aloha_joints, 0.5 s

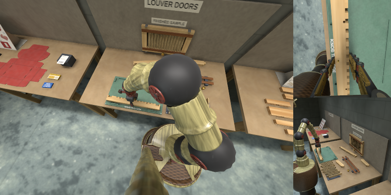R joints -52 7 36 106 2 29 140, 314 378 54, 0 3 -100, 100 0 0, 47. Torso joints 267. Base. Head 11 66. Camera 33 208 846, 40 7 -91, 19 -98 0
[-0.913, 0.119, 0.635, 1.843, 0.043, 0.513, 2.444, 0.36, 0.267, 0.000, 0.000, 0.000, 0.187, 1.150]

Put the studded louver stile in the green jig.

[-0.915, 0.138, 0.636, 1.833, 0.020, 0.526, 2.467, 0.29, 0.267, 0.000, 0.000, 0.000, 0.187, 1.150]
